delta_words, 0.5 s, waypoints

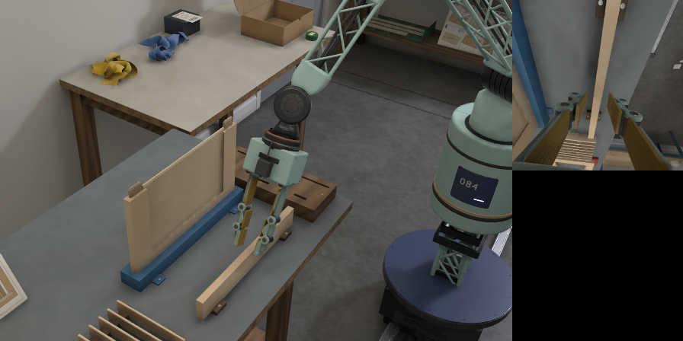R 33 949 1034, -24 89 -38, 84 0 -54, 44. Base. Camera 1037, 3 58 81, 100 -5 0

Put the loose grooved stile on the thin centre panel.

R down 46 away 1 tipaway 0 B500500500
